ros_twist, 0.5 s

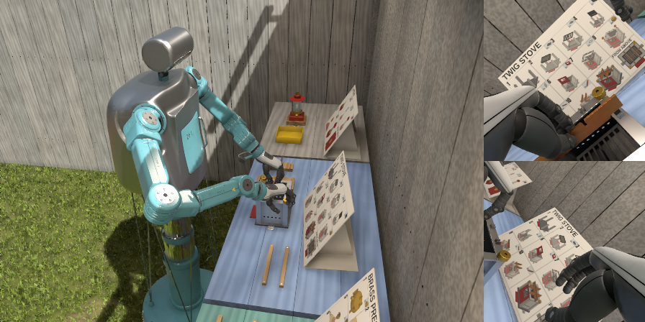R 495 -171 203, 28 19 -94, 77 54 34, 32, tips 16 23 124, 24 71 125, 6 70 125. L 434 51 162, 10 -2 -100, -100 -2 -9, 0, tips 15 -41 124, 23 -53 125, 7 -54 125. Base. Camera 613 -1352 1073, -19 85 -50, 98 20 -3

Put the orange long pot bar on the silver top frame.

right_twist: {linear: {x: 0.000, y: 0.000, z: 0.000}, angular: {x: 0.00, y: 0.00, z: 0.00}}
right_gripper: {position: 0.032}
right_thumb: {thumb_x: 0.000, thumb_y: 0.000, thumb_z: 0.000}
right_index: {index_x: 0.000, index_y: 0.000, index_z: 0.000}
right_middle: {middle_x: 0.000, middle_y: 0.000, middle_z: 0.000}
left_twist: {linear: {x: 0.001, y: 0.001, z: -0.022}, angular: {x: 0.00, y: 0.00, z: 0.00}}
left_gripper: {position: 0.000}
left_thumb: {thumb_x: 0.000, thumb_y: 0.000, thumb_z: 0.000}
left_index: {index_x: 0.000, index_y: 0.000, index_z: 0.000}
left_middle: {middle_x: 0.000, middle_y: 0.000, middle_z: 0.000}
cmd_vel: {linear: {x: 0.000, y: 0.000}, angular: {z: 0.000}}
